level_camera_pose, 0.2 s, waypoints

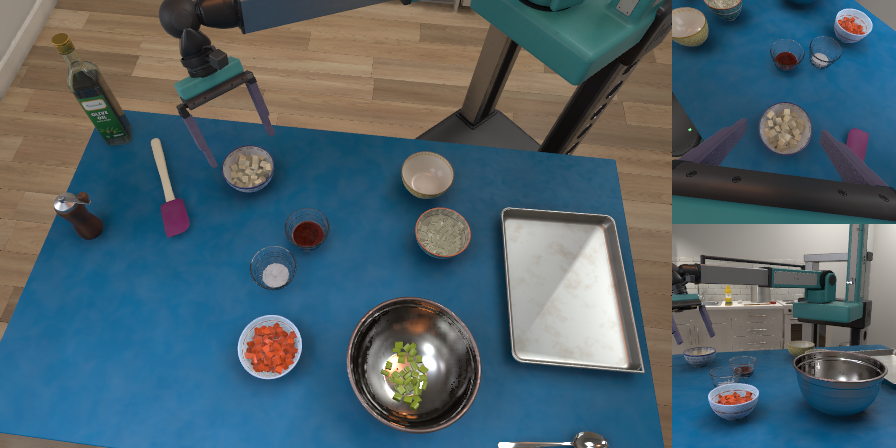R -196 842 627, 30 86 -41, -81 0 -59, 128. Camera 1826, 0 89 46, 100 0 0
R451711407530586459419500441128

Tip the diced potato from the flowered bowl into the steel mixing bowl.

R451710406541563434415500447128
